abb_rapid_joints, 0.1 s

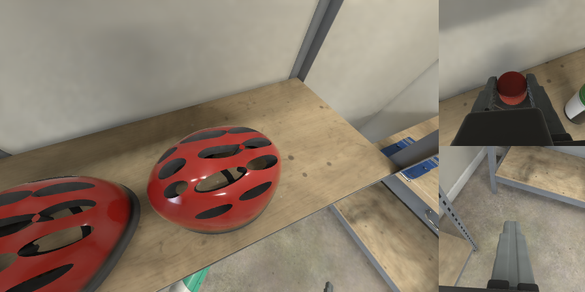R joints 52 -26 89 1 -13 -1, 174 -418 105, 48 -60 -64, -78 -62 0, 0. L joints -30 17 70 -41 -46 53, 507 41 223, 82 8 -57, 10 -100 0, 39. Torso joints 353. Base. Camera 270 2 912, 55 1 -83, 2 -100 0
T_ROB_R: MoveAbsJ [51.7,-25.8,88.9,0.5,-12.8,-0.8], vmax, fine, tool0;
T_ROB_R: g_MoveTo 0.0;
T_ROB_L: MoveAbsJ [-30.0,17.4,70.5,-41.2,-46.5,53.3], vmax, fine, tool0;
T_ROB_L: g_MoveTo 38.5;
Set_torso [353.1];
Set_base [0.0,0.0,0.0];

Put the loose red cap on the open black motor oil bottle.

T_ROB_R: MoveAbsJ [51.8,-25.9,88.9,1.1,-12.7,-1.5], vmax, fine, tool0;
T_ROB_L: MoveAbsJ [-25.7,14.1,75.5,-28.9,-40.9,36.2], vmax, fine, tool0;
T_ROB_L: g_MoveTo 0.0;
Set_base [-0.1,0.0,0.0];
